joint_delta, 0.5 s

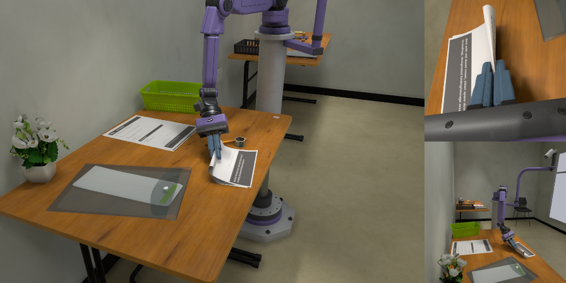R joints -53 29 86 89 124 45 25, 436 400 36, 19 72 -67, 86 -45 -24, 6. Camera 775 1186 526, -34 -82 -46, -92 39 0

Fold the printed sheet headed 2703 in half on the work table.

R474525483519554483421540
